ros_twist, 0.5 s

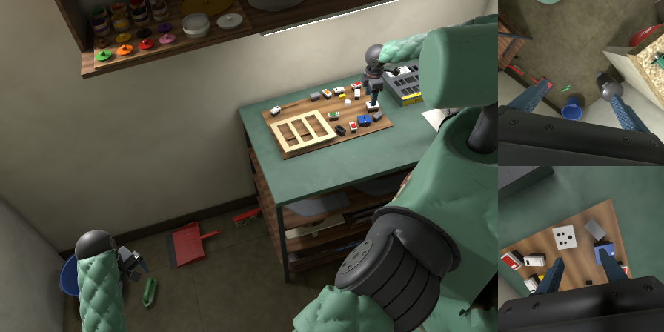R 569 -695 929, 0 0 -100, -72 69 0, 62. L 648 499 1094, 0 0 -100, 0 100 0, 110. Base. Camera 16 539 2076, 49 -43 -76, -76 -64 -12

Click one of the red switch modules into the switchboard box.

right_twist: {linear: {x: 0.008, y: 0.220, z: -0.019}, angular: {x: 0.00, y: -0.01, z: -0.07}}
right_gripper: {position: 0.062}
left_twist: {linear: {x: 0.000, y: 0.001, z: 0.000}, angular: {x: 0.00, y: 0.00, z: 0.00}}
left_gripper: {position: 0.110}
cmd_vel: {linear: {x: 0.000, y: 0.000}, angular: {z: 0.000}}
